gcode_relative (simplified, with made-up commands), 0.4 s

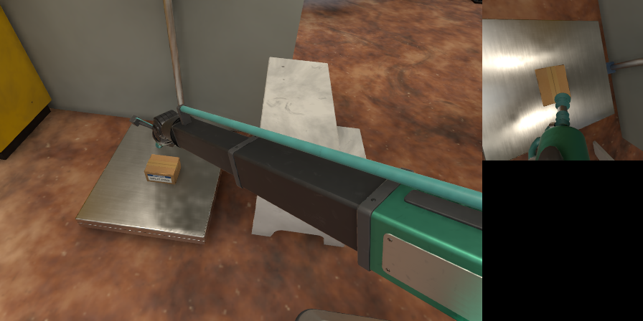R 700 721 261, 36 40 -84, 92 2 40, 40. Camera 57 390 957, 66 5 -75, 13 -99 5

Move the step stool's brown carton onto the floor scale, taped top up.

G91 G1 X-1.4 Y-1.7 Z4.1 A1.0 B-0.7 C0.0 S40.0
